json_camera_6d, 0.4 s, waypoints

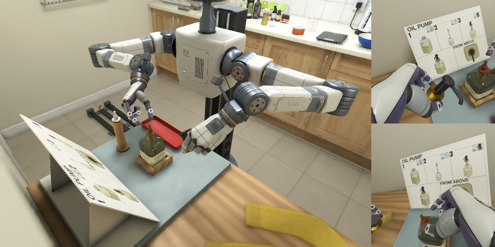R -141 -16 793, 52 84 -15, -78 39 -49, 20, tips 15 23 125, 15 71 125, 6 43 74, -10 40 66, -22 39 60. L 16 69 701, -36 56 75, 71 -35 61, 21, tips 15 -21 124, 15 -70 125, 6 -44 63, -10 -41 57, -22 -41 51. Base. Camera 678, -1 -79 -61
{"right": {"position": [-0.141, -0.016, 0.793], "rotation": [0.356, -0.365, -0.860, -0.779, 0.392, -0.489], "gripper": 0.020, "thumb": [0.015, 0.023, 0.125], "index": [0.015, 0.071, 0.125], "middle": [0.006, 0.043, 0.074], "ring": [-0.010, 0.040, 0.066], "little": [-0.022, 0.039, 0.060]}, "left": {"position": [0.016, 0.069, 0.701], "rotation": [-0.602, -0.752, 0.269, 0.711, -0.352, 0.609], "gripper": 0.021, "thumb": [0.015, -0.021, 0.124], "index": [0.015, -0.070, 0.125], "middle": [0.006, -0.044, 0.063], "ring": [-0.010, -0.041, 0.057], "little": [-0.022, -0.041, 0.051]}, "base": [0.000, 0.000, 0.000]}

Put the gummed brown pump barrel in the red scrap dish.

{"right": {"position": [-0.141, -0.015, 0.793], "rotation": [0.356, -0.365, -0.860, -0.779, 0.392, -0.489], "gripper": 0.019, "thumb": [0.015, 0.023, 0.125], "index": [0.015, 0.071, 0.126], "middle": [0.006, 0.043, 0.074], "ring": [-0.010, 0.040, 0.066], "little": [-0.021, 0.039, 0.060]}, "left": {"position": [0.020, 0.035, 0.678], "rotation": [-0.428, -0.875, -0.227, 0.605, -0.464, 0.647], "gripper": 0.006, "thumb": [0.015, -0.038, 0.120], "index": [0.017, -0.054, 0.121], "middle": [0.006, -0.044, 0.063], "ring": [-0.011, -0.043, 0.055], "little": [-0.021, -0.041, 0.051]}, "base": [0.000, 0.000, 0.000]}
